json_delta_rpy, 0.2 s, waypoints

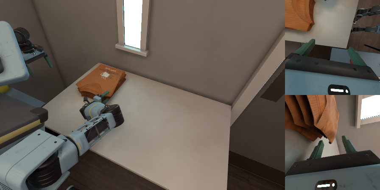R 652 -83 73, 98 -10 -15, 15 -2 99, 60. L 482 236 311, -3 -24 -97, -99 12 0, 108. Base. Camera -14 -581 887, 68 23 -70, 37 -93 5

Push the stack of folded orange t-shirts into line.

{"right": {"position": {"x": 5.8, "y": -0.9, "z": 0.0}, "rotation": {"roll": 0.0, "pitch": -0.3, "yaw": 0.2}}, "left": {"position": {"x": 0.2, "y": 0.1, "z": -0.1}}, "base": {"forward": 0.3, "left": 0.0, "turn_left": 0.0}}
